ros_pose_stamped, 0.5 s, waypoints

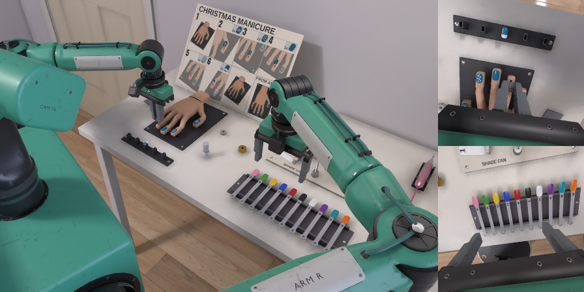R 579 -16 142, 0 1 -100, 28 -96 -1, 110. L 491 424 66, -1 0 -100, -27 96 0, 11. Base. Camera 63 -448 793, 45 59 -67, 79 -61 0
right_pose: {position: {x: 0.5786, y: -0.0159, z: 0.1417}, orientation: {x: -0.990, y: -0.141, z: 0.000, w: 0.004}}
right_gripper: {position: 0.1100}
left_pose: {position: {x: 0.4911, y: 0.4237, z: 0.0660}, orientation: {x: 0.134, y: -0.991, z: 0.000, w: 0.004}}
left_gripper: {position: 0.0110}
base: {forward: 0.0000, left: 0.0000, turn_left: 0.000}

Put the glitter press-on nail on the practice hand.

right_pose: {position: {x: 0.5783, y: -0.0160, z: 0.1414}, orientation: {x: -0.990, y: -0.144, z: -0.004, w: 0.003}}
left_pose: {position: {x: 0.4915, y: 0.4234, z: 0.0457}, orientation: {x: 0.134, y: -0.991, z: 0.000, w: 0.002}}
left_gripper: {position: 0.0087}
base: {forward: -0.0008, left: 0.0003, turn_left: 0.000}
